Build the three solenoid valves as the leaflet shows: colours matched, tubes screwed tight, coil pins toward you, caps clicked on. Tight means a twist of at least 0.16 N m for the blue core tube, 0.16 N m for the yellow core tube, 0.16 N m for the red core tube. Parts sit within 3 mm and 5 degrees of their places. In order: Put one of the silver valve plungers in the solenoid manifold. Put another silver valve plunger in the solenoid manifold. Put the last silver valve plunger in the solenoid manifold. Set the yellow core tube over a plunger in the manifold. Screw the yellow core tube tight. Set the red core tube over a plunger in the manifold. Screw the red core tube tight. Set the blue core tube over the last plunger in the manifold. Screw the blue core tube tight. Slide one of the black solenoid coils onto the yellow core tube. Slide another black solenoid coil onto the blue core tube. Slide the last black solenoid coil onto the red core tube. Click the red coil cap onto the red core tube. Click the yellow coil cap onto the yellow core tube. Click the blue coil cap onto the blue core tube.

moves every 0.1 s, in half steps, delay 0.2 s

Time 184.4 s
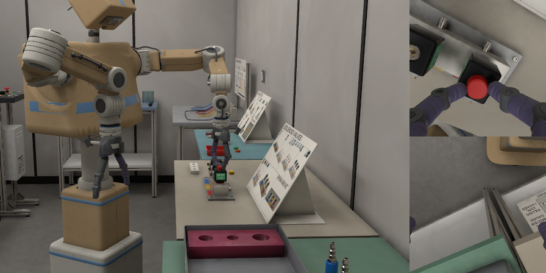C511 R432608594500600500543500590126t500426646i500574647e399512562 L513619710500600500556500417024t500520646i500480646e504522756

L504462544i500494500
L510474567i500498500
L516484588e488484575
L519490606
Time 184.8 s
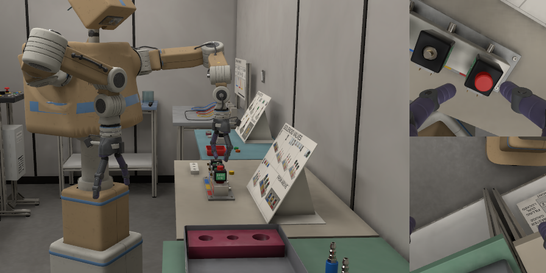C511 R432608594500600500543500590126t500426646i500574647e399512562 L514611716500600500556500417047t500532645i500468646e503517765

L521492616
L521496619
L523498620
L520504621
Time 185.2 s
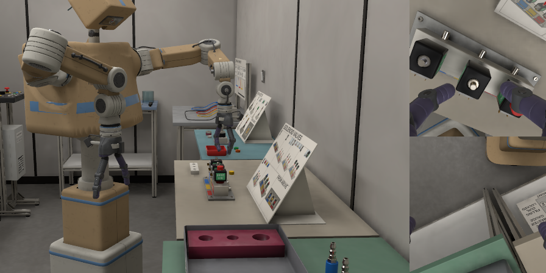C511 R432608594500600500543500590126t500426646i500574647e399512562 L518609738500600500556500417047t500532645i500468646e498517785

L521512619
L520530611
L519548604
L515560595
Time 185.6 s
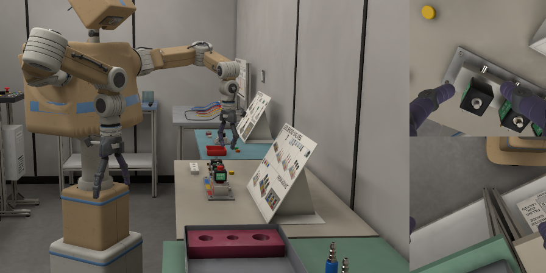C511 R432608594500600500543500590126t500426646i500574647e399512562 L522612763500600499556500417047t500532645i500468646e489521800

Re503502500 L516566588e486538519
L512564571
L507558553
L503548530
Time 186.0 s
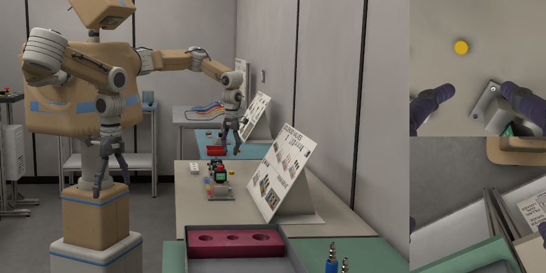C511 R433608594500600500543500590126t500426646i500574647e399512562 L526625782499600500556500417047t500532645i500468646e486528804

L501538511
L499520502
hold
hold
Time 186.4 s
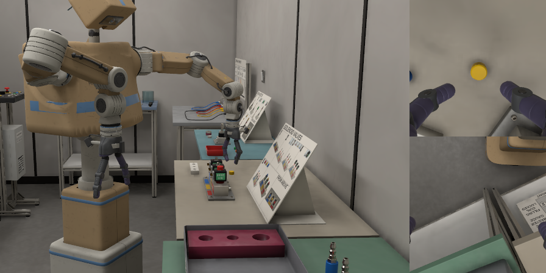C511 R433608594500600500543500590126t500426646i500574647e399512562 L527635788499600500556500417047t500532645i500468646e487531803

hold
hold
hold
L497496495
hold
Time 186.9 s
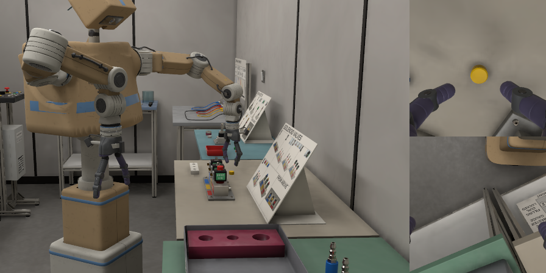C511 R432608594500600500543500590126t500426646i500574647e399512562 L527635788500600500556500417047t500532645i500468646e487531803

hold
hold
L497506500t500496500i500505500
L497516497
L497524497t500500501i500501500
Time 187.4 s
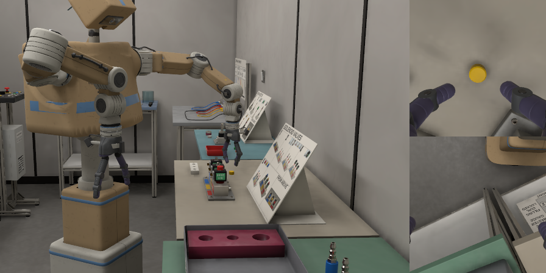C511 R432608594500600500543500590126t500426646i500574647e399512562 L527636788500600500556500417047t500532645i500468646e487531803

L498530499t500493499i500511498
L497536500t500500501i500501500
L497534500t500493499i500510498
L496520499t500502501i500497501
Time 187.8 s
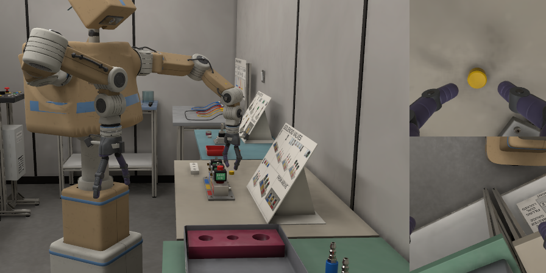C511 R433608594500600500543500590126t500426646i500574647e399512562 L527642787500600500556500417034t500527646i500475646e489535800

L496506499
Li500495501
Lt500501500
L498496499t500494500i500505500
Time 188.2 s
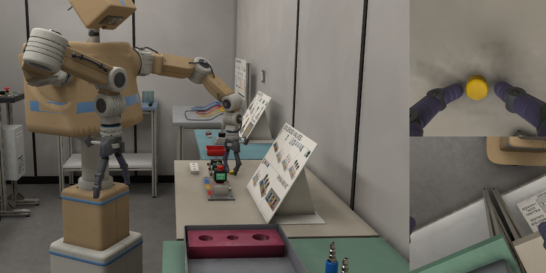C511 R433608594500600500543500590126t500426646i500574647e399512562 L527646788500600500556500417035t500527646i500475646e489537799

Lt500494500i500505500
L500496500t500494500
Lt500494500i500505500
Lt500494500i500505500
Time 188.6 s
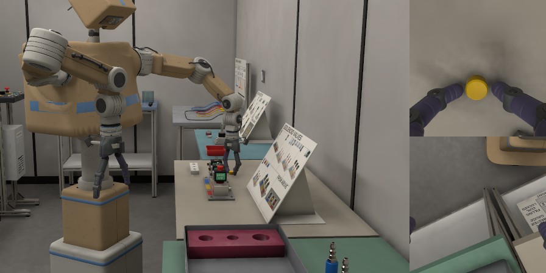C511 R433608594500600500543500590126t500426646i500574647e399512562 L527646788500600500556500417027t500521646i500478646e489537799

Lt500494500
Lt500497499i500504499
Lt500492496i500513495
L497494500t500487494i500521491
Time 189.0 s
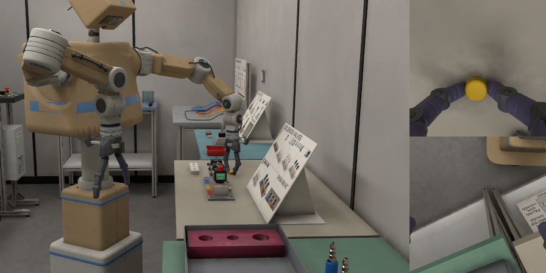C511 R432608594500600500543500590126t500426646i500574647e399512562 L527646787500600500556500417021t500517647i500480647e489537799

L497478500t500485493i500523490
L496458499
L496438499
L497426497
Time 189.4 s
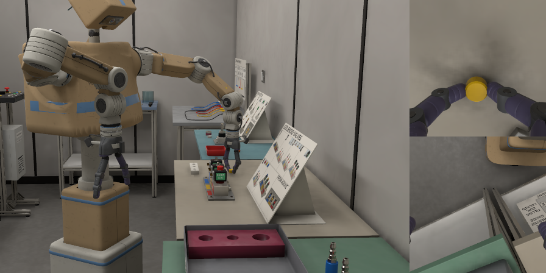C511 R433608594500600500543500590126t500426646i500574647e399512562 L527642788500600500556500417017t500516645i500482646e488535801

L493424486
L490428472500500500500
L482432450
L478432431
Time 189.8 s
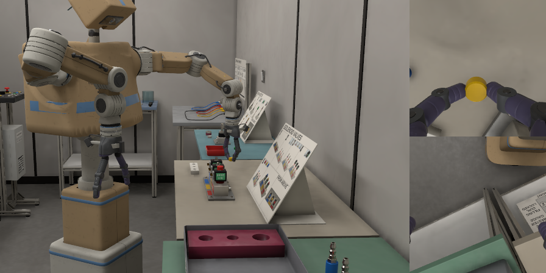C511 R432608594500600500543500590126t500426646i500574647e399512562 L526628785501600500556499417017t500516645i500482646e485529805

L474432417
L471436411e523470470
L469450404
L467464397
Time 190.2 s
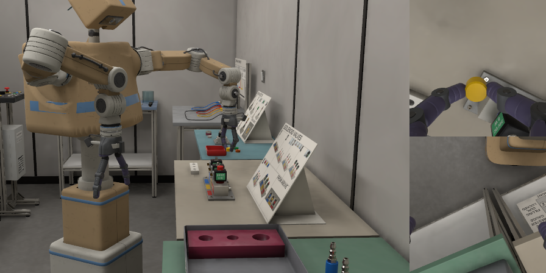C511 R432608594500600500543500590126t500426646i500574647e399512562 L522614769501600500556499417017t500516645i500482646e486524804

L465480390
L466490393e544478422
L468496400e540478421
L470498410e533486425
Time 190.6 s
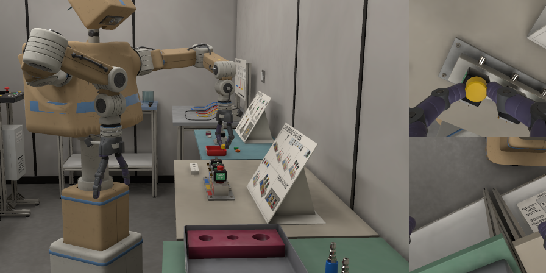C511 R433608594500600500543500590126t500426646i500574647e399512562 L516610747501600500556500417017t500516645i500482646e495520791

L475508428
L481516446
L488524468
L493528486
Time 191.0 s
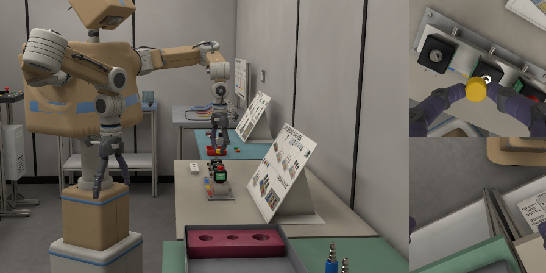C511 R432608594500600500543500590126t500426646i500574647e399512562 L511611731500600501556500417017t500516645i500482646e500519778

L497518497
hold
hold
hold
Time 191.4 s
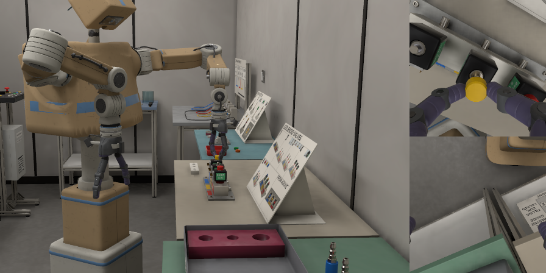C511 R432608594500600500543500590126t500426646i500574647e399512562 L511616729500600500556500417017t500516645i500482646e501521776

L499498502
hold
L499502502
L499510502499500502500
L499518502
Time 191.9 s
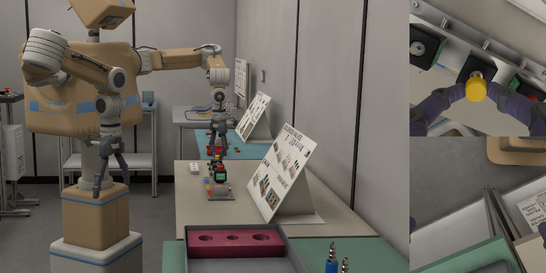C511 R432608594500600500543500590126t500426646i500574647e399512562 L511616729500600500556500417017t500516645i500482646e501521776

L499524502
L499518502
L499508502
L497500500
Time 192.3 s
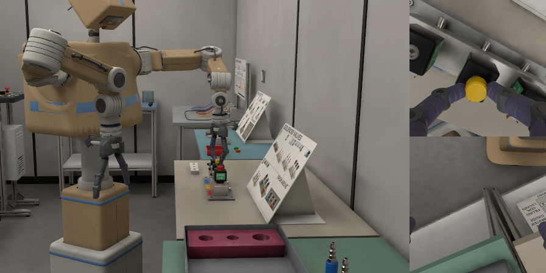C511 R432608594500600500543500590126t500426646i500574647e399512562 L511621730499600500556500417017t500516645i500482646e502524775

L497498500
hold
hold
hold
L497498503
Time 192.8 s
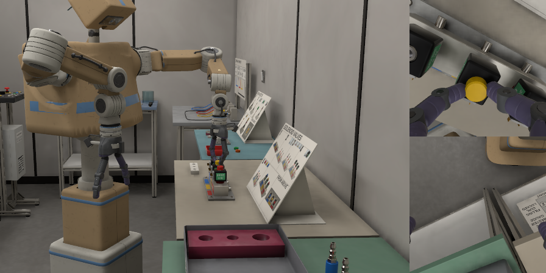C511 R432608594500600500543500590126t500426646i500574647e399512562 L511621729500600499556500417017t500516645i500482646e502524775

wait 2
L499498502t500490496i500517493
L499500502t500496499i500506498
Lt500501500i500499500
L499498502t500503500i500497500
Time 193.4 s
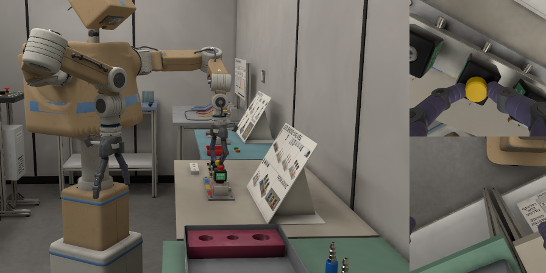C511 R432608594500600500543500590126t500426646i500574647e399512562 L511621730500600499556500417018t500516645i500482646e502524775

L497496503t500505500i500495500
L497494503501500498500t500507500i500494500
L496494502i500497500
hold
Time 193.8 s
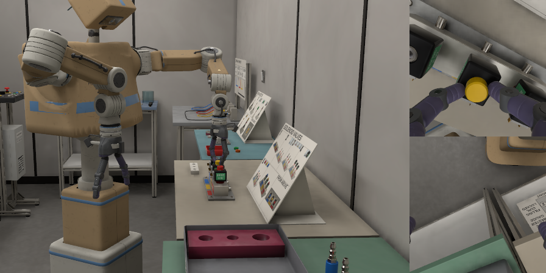C511 R432608594500600500543500590126t500426646i500574647e399512562 L511621730500600500556500417026t500521646i500478646e502524775

hold
hold
L497494500t500496500i500504500
hold
Lt500496500
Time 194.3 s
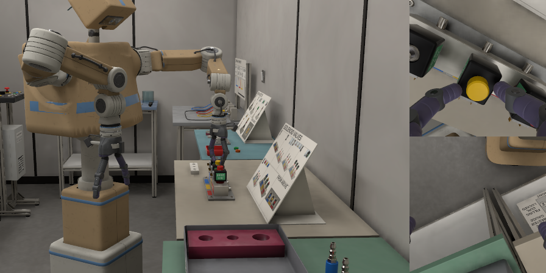C511 R432608594500600500543500590126t500426646i500574647e399512562 L511621730500600500556500417033t500525646i500476646e502524775

Lt500496500i500504500
Lt500496500
Lt500496500i500504500
Lt500501500i500499500
Lt500489495i500517493
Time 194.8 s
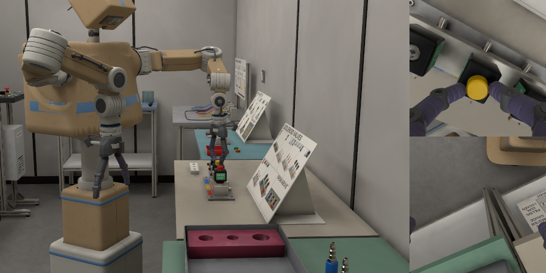C511 R432608594500600500543500590126t500426646i500574647e399512562 L511620730500600500556500417021t500519646i500481646e502524775

L499502502t500476488i500534482
L499508502t500468482i500543472
L497510500i500542473
L496512502
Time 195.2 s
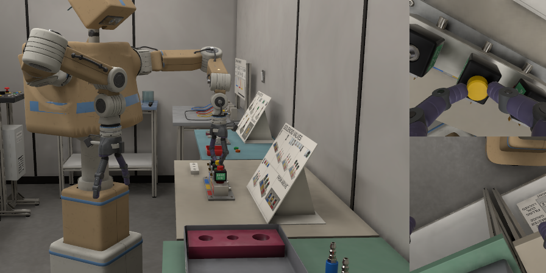C511 R432608594500600500543500590126t500426646i500574647e399512562 L511621730500600500556500417017t500516645i500483645e502524775

L497512503t500471484
hold
hold
L497506503
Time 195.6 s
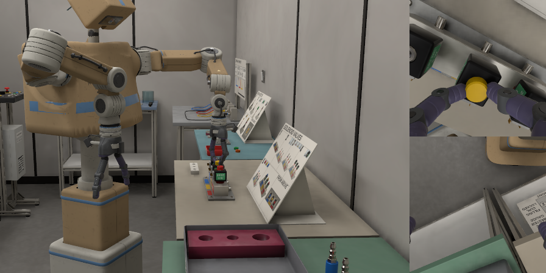C511 R432608594500600500543500590126t500426646i500574647e399512562 L511622729501600500556500417016t500516644i500483645e502525775

L497500503
L497494503
L497488503
L497486503
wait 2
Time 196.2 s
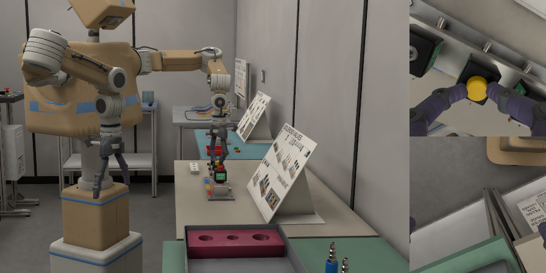C511 R433608594500600500543500590126t500426646i500574647e399512562 L511621730500600500556500417016t500516644i500483645e502524775

Lt500477489i500533482
Lt500492497i500512496
Lt500501500i500499500
L499486502t500503500i500497500
L497472503t500504499i500495499
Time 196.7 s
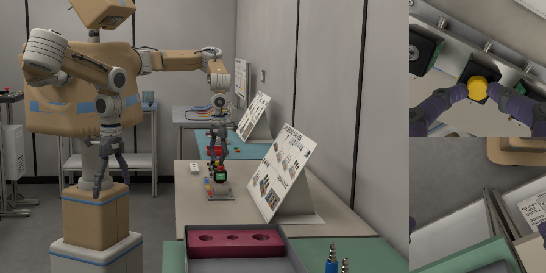C511 R432608594500600500543500590126t500426646i500574647e399512562 L511620730500600500556500417018t500518645i500483646e502524775

L498458506t500513500i500487500
L497458521t500512501i500488501
L497464540
L498476567i500496501
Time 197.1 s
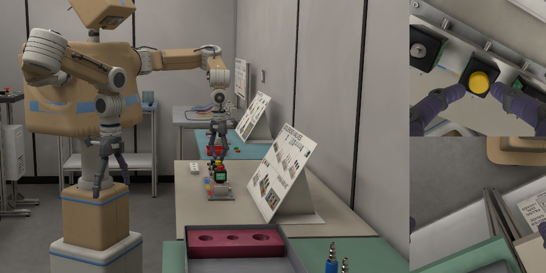C511 R432608594500600500543500590126t500426646i500574647e399512562 L511614731501600500556500417036t500527645i500475645e500520779

L498486588e467490572
L498492609e454500587
L497496616e445512587
L497512619
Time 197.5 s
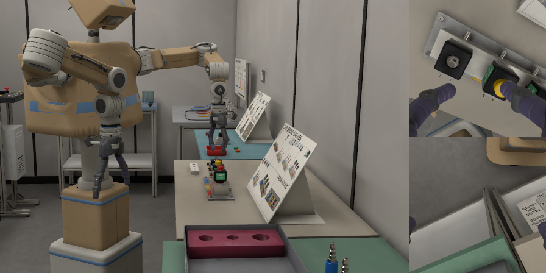C511 R432608594500600500543500590126t500426646i500574647e399512562 L511610746500600500556499417046t500532646i500469646e493519794

L498526618
L498530615
L497526614
L497528616
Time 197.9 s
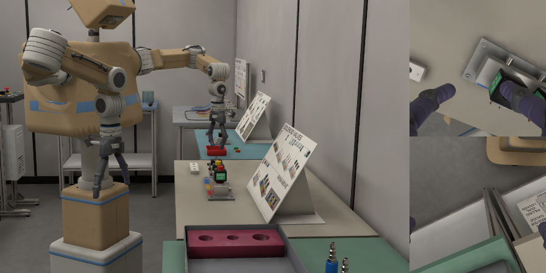C511 R432608594500600500543500590126t500426646i500574647e399512562 L510614770500600499556499417047t500532646i500469647e479525811

L497534614
L496540608
L497544601
L499546581
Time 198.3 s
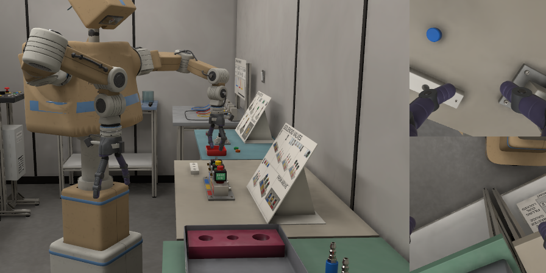C511 R432608594500600500543500590126t500426646i500574647e399512562 L510621794500600499556500417047t500532646i500469647e467529819

L497546564
L498540536
L497534516
L497520503
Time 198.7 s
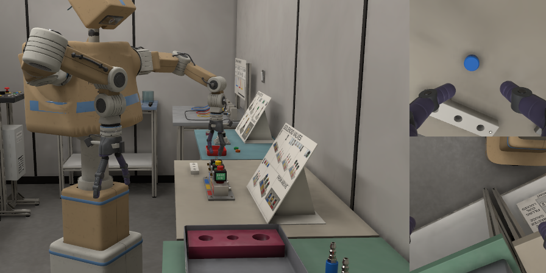C511 R433608594500600500543500590126t500426646i500574647e399512562 L509631810499600500556500417047t500532646i500469647e467530819

hold
hold
hold
hold
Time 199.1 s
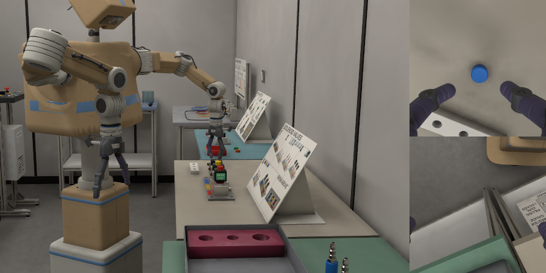C511 R433608594500600500543500590126t500426646i500574647e399512562 L510636811500600500556500417047t500532646i500469647e468531819

hold
L497496497
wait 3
L497506497t500497499i500505499
L498516496t500486497i500520495
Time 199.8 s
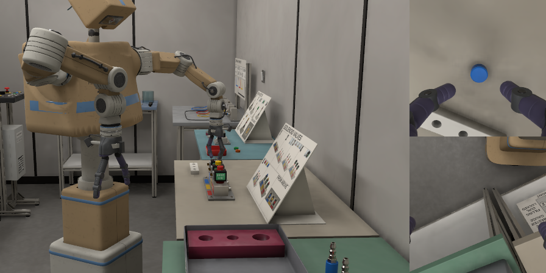C511 R432608594500600500543500590126t500426646i500574647e399512562 L510635811500600500556500417047t500532646i500469647e468531819

L500526497t500495500i500507499
L500530497500500500500t500484496i500522493e520514483
L497534497t500505502i500492503
L497534497i500491503
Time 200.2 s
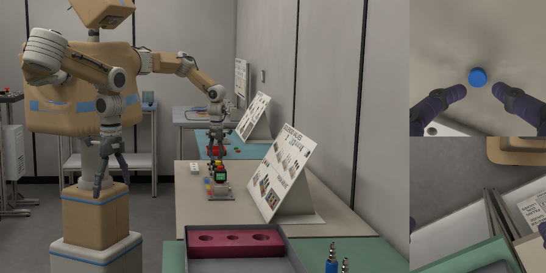C511 R433608594500600500543500590126t500426646i500574647e399512562 L510641811500600500556500417023t500522644i500482644e471532816

L498522499
hold
hold
Li500498500
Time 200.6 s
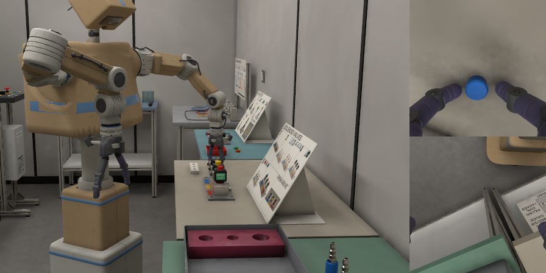C511 R433608594500600500543500590126t500426646i500574647e399512562 L510646811500600500556500417036t500527646i500475646e474534815

Lt500495500i500504500
hold
Lt500495500
Lt500495500i500505500
Lt500495500i500505500
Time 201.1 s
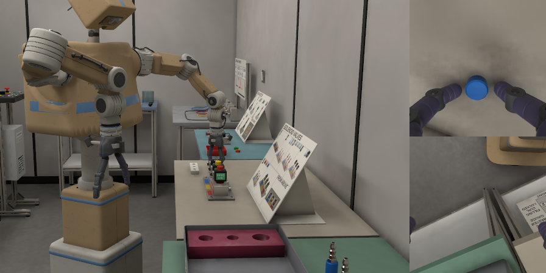C511 R432608594500600500543500590126t500426646i500574647e399512562 L510646811500600500556500417030t500523646i500477646e474534815

Lt500495500
L497498500t500495500i500505500
Lt500497499i500504499
L497494500t500492496i500513495
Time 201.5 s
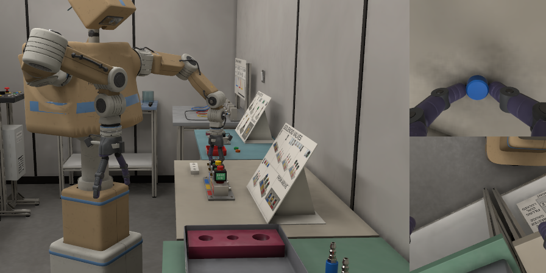C511 R432608594500600500543500590126t500426646i500574647e399512562 L510646811500600500556500417021t500519647i500481647e474534815

L497478500t500486494i500521491
L497458497t500485494i500522490
L498444487
L495436472
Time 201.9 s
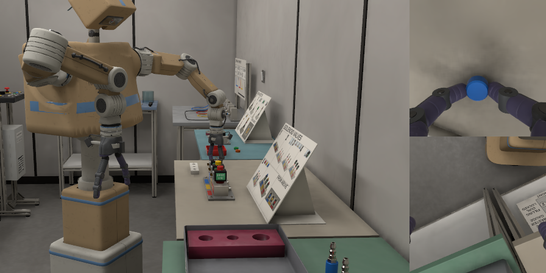C511 R433608594500600500543500590126t500426646i500574647e399512562 L510642811500600500556500417017t500517645i500483646e471532816

L496436449
L498436426
L498436408
L496434398
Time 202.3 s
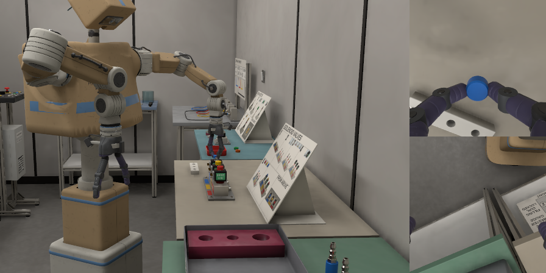C511 R432608594500600500543500590126t500426646i500574647e399512562 L510630801501600500556500417017t500517645i500483646e468530819

L496440395
L496450395
L495456390
L494460388
